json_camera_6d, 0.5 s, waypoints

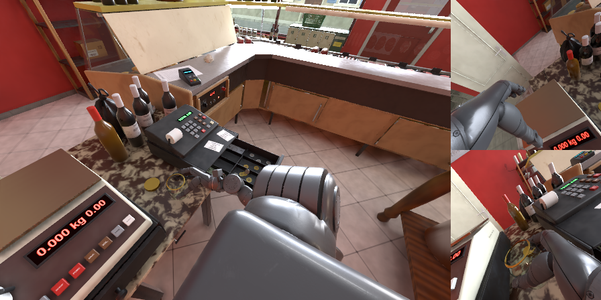R -186 137 628, -88 48 -4, -41 -70 58, 74, tips 14 2 126, 20 94 127, 4 89 126, -13 90 122, -28 92 108. L -456 -49 251, -4 70 71, 86 39 -34, 96, tips 15 12 123, 21 -106 124, 4 -106 125, -13 -107 122, -28 -104 102. Camera 673, 4 -70 -71
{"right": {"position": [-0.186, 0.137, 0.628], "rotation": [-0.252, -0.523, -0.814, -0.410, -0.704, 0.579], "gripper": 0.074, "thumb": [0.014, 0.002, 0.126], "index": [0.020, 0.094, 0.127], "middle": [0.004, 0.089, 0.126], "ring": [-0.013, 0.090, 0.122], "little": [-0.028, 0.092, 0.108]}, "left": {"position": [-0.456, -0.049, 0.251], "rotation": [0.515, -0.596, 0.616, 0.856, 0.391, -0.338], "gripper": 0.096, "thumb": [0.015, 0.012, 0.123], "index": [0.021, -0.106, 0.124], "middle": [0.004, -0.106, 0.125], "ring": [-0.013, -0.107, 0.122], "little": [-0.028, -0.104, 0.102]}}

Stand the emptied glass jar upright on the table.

{"right": {"position": [-0.171, 0.191, 0.673], "rotation": [-0.250, -0.600, -0.760, -0.279, -0.707, 0.650], "gripper": 0.059, "thumb": [0.014, 0.025, 0.126], "index": [0.020, 0.087, 0.128], "middle": [0.004, 0.075, 0.124], "ring": [-0.013, 0.084, 0.122], "little": [-0.028, 0.092, 0.108]}, "left": {"position": [-0.455, -0.049, 0.251], "rotation": [0.515, -0.596, 0.616, 0.856, 0.391, -0.338], "gripper": 0.096, "thumb": [0.015, 0.012, 0.123], "index": [0.021, -0.106, 0.124], "middle": [0.004, -0.106, 0.125], "ring": [-0.013, -0.107, 0.122], "little": [-0.028, -0.104, 0.102]}}
